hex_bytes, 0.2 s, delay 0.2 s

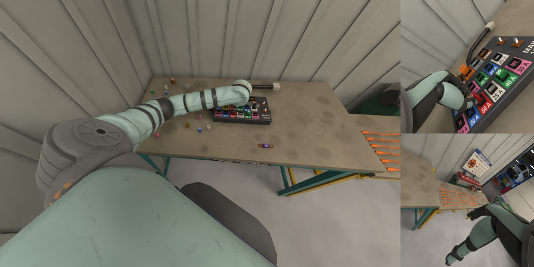R 583 199 -62, 0 100 0, 87 0 50, 81, tips 13 -10 103, 18 89 104, 3 90 105. L 157 496 478, -1 100 1, -15 1 -99, 2, tips 15 -29 105, 14 -49 106, 5 -38 53. Base. Camera 576, -2 83 55, 100 3 0

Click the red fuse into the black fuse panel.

80080080080080080000080080080080080080080080080080380C83D800800800FF5800800800800800800800800800800800800
